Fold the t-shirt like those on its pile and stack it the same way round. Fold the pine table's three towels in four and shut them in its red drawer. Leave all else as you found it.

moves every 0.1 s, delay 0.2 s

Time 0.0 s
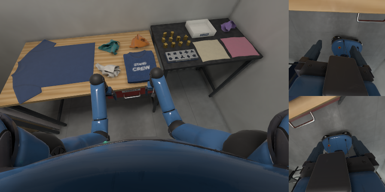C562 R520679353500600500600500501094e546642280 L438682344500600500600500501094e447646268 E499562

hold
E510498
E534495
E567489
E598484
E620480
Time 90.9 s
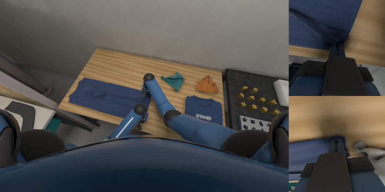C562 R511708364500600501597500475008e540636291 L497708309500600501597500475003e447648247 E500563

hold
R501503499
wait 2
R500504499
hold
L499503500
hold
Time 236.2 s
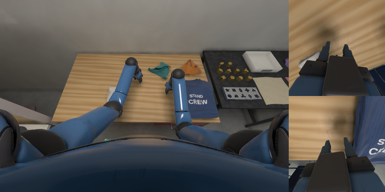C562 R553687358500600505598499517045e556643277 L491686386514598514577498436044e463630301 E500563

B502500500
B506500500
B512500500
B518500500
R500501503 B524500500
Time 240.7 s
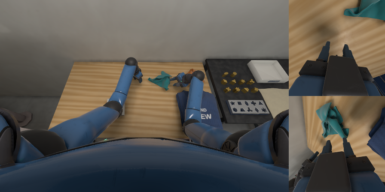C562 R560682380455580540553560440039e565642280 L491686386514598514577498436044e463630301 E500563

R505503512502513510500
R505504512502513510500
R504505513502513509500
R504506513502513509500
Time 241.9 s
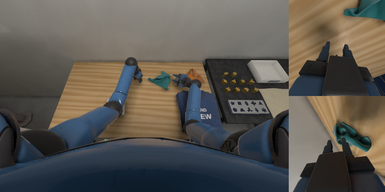C562 R565690397460558571485572433033e566642280 L491686386514598514577498436044e463630301 E500563

hold
hold
hold
R500502502
R500504504500500500496
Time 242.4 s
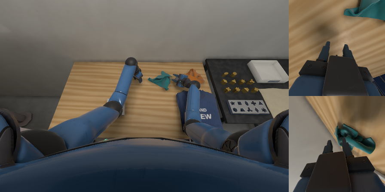C562 R566691398461556573480572434033e566642280 L491686386514598514577498436044e463630301 E500563

R499506506
R499508507500500500494
R500510509
R500511511
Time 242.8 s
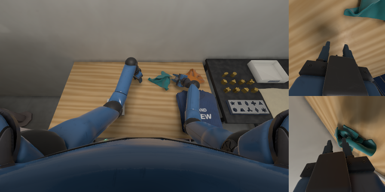C562 R566693400461556573480572434033e567640283 L491686386514598514577498436044e463630301 E500563

R499511511
R499511511
R497510511
R494509511
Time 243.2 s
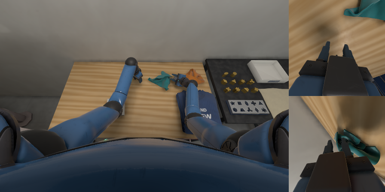C562 R565699405461556573480572434027e568637291 L491686386514598514577498436044e463630301 E500563

R493508510
R494507509
R496505506
R497503504
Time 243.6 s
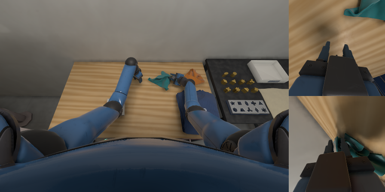C562 R563702410461556573480572434027e569632299 L491686386514598514577498436044e463630301 E500563

R498502502
R499500501500499499497
hold
R500499499500500500500
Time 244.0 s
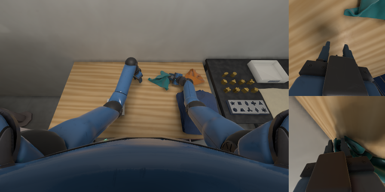C562 R562704411461556573480572434027e569630301 L491686386514598514577498436044e463630301 E500563

R500500499500500501509
hold
hold
hold
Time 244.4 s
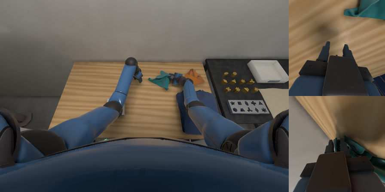C562 R562704411460556573481572434024e569630302 L491686386514598514577498436044e463630301 E500563

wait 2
R499499500500500500490
R499499501500500500490
R500500503500500500490
R500501503
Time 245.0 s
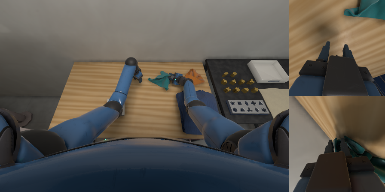C562 R562704411460556573481572434026e569630302 L491686386514598514577498436044e463630301 E500563

R500501502500500499490
R500500501500500500492
R500499501500500500492
R500500500500500500492
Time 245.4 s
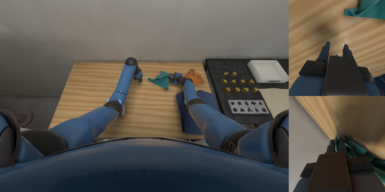C562 R562704412461556573481573434016e570628304 L491686386514598514577498436044e463630301 E500563

R499500500500500500495
hold
R500499500
hold
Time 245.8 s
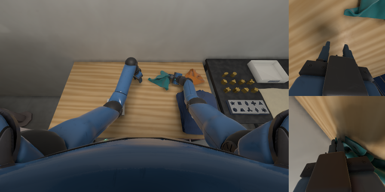C562 R561704413460556573481572434007e570628304 L491686386514598514577498436044e463630301 E500563

hold
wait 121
R500500500500500500511
hold
hold
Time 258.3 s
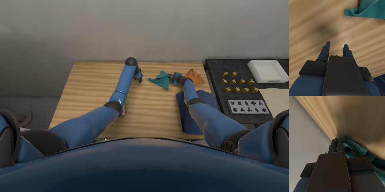C562 R561704413460556573481572434007e570628304 L491686386514598514577498436044e463630301 E500563

hold
hold
hold
hold
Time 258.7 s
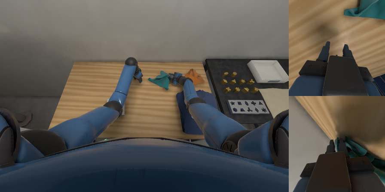C562 R561704413461556573481572434018e570628304 L491686386514598514577498436044e463630301 E500563

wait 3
R500499499
R502498498
R503498497
R504497497
R504496497
hold
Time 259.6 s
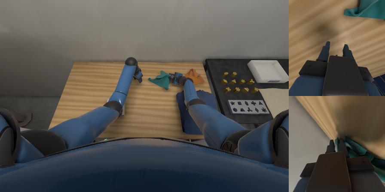C562 R563703412461556573481572434018e570629302 L491686386514598514577498436044e463630301 E500563

hold
hold
R500500500500500500482
hold
hold
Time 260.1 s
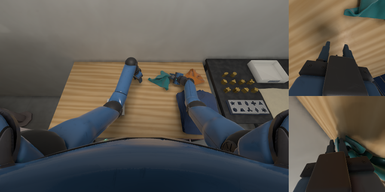C562 R563703411460556573481572434018e570630301 L491686386514598514577498436044e463630301 E500563

hold
hold
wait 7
R500497499 L500498500
R500491499e499493498 L500491500e500492500
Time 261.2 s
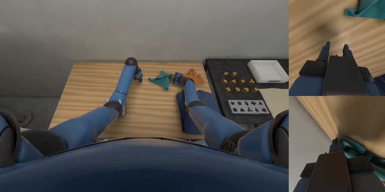C562 R563703411460556573481572434003e570630301 L491686386514598514577498436044e463630301 E500563

R500483500e500483500 L500483500e500483500
R500476500e499481498 L500477499e500479500
R500474499e498484495 L500475499e500480500
R500477499e499483497 L500477499e500480500
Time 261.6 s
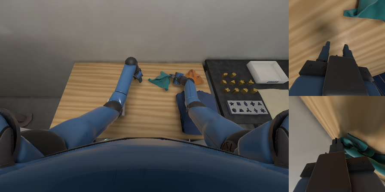C562 R563702411461556573481572434003e569630300 L491686386514598514577498436044e463629301 E500563

R500480500e500481499 L500480500e500480500
R500482500e500481500 L500482500e500481500
R500482500e500481500 L500482500e500481500
R500486500e501478504 L500486500e500481500
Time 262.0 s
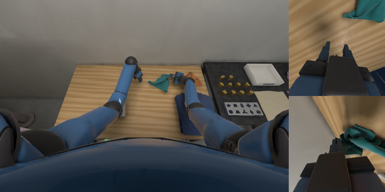C562 R563701411461556573481572434003e569630299 L491684387514598514577498436044e463629301 E500563

Re501483505 Le500487500
hold
hold
L500499500
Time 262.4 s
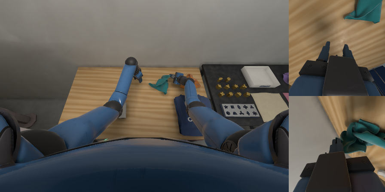C562 R563703411461556573481572434003e570630301 L491687387514598514577498436044e463630301 E500563

hold
hold
hold
hold
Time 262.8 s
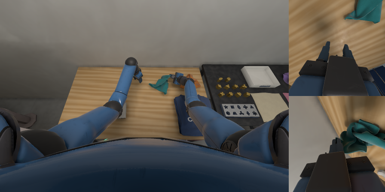C562 R563703411461556573481572434003e570630301 L491686386514598514577498436044e463630301 E500563

hold
L500499500
R499498500 L499499499
R498494499 L498498498501500499500
R496488497500500499500 L496498495503501497500
R494482495500500498500 L493497493505501495500
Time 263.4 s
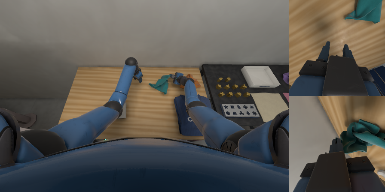C562 R563702411461556573481572434003e569631300 L491686386514598514577498436044e462631300 E500563

R492476493500500497500 L491496491506501494503
R490472492499500497500 L491495489507501493500
R489470492499500497500 L491495488507501493500
R489469492499500497500 L491495489508502493500
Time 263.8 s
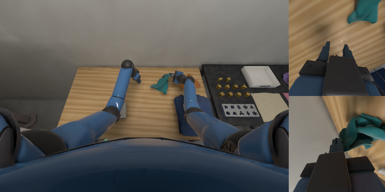C562 R560693409463558572483573433003e565637290 L488685383522595521575497434044e458637291 E500563

R489470492499500497500 L493495489508502492500
R489471492499500498500 L494495489508501492500
R488471491499500498500 L496495489508501492500
R488470490499500497500 L497495489507502492500
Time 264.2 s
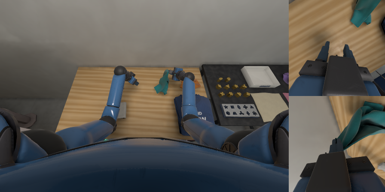C562 R556680405466561571486572432003e562640284 L484682378534589532573497432047e453642280 E500563

R488471490499500497500 L498495489507502493500
R487471490499500497500 L499496489507501493500
R487471490499499497500 L500496489507501493500
R486472489499499497500 L500495490507502493500
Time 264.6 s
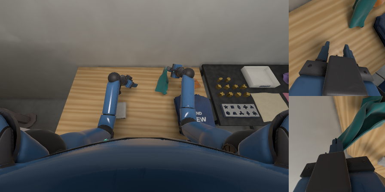C562 R550667401469564571489571431003e560642281 L483680373544580541571496430047e451645269 E500563

R486472489499500498500 L500495490508502492500
R486472488499500498500 L500495489508501492500
R486472488499500497500 L500495489507501493503
R487472487499500497500 L500496489507502493500
